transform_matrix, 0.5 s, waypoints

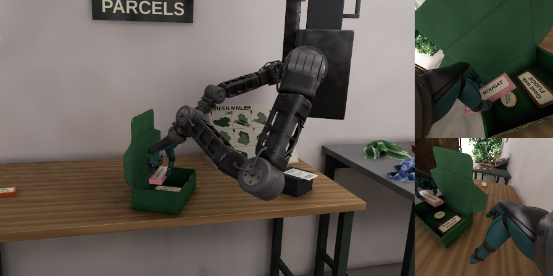R 495 -120 178, -12 40 -91, 93 36 3, 71, tips 15 -12 123, 15 105 124, 6 44 74, -10 40 66. L 491 197 132, -1 0 -100, -99 -15 0, 22, tips 15 -21 124, 15 -72 125, 6 -45 63, -10 -43 56. Base. Camera -24 1416 597, 27 -93 -25, -96 -28 3
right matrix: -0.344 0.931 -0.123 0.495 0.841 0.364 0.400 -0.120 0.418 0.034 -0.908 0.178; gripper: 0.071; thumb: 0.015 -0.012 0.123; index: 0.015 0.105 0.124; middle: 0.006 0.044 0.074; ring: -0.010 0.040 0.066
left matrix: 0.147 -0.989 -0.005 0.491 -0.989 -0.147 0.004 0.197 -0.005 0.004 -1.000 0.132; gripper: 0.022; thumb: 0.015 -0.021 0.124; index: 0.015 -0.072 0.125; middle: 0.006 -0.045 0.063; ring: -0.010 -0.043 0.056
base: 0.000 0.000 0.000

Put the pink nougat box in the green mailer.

right matrix: -0.344 0.931 -0.123 0.495 0.841 0.364 0.401 -0.121 0.418 0.035 -0.908 0.178
left matrix: 0.087 -0.996 -0.005 0.503 -0.996 -0.087 0.007 0.091 -0.007 0.005 -1.000 0.130; gripper: 0.007; thumb: 0.017 -0.040 0.119; index: 0.018 -0.053 0.120; ring: -0.010 -0.042 0.056
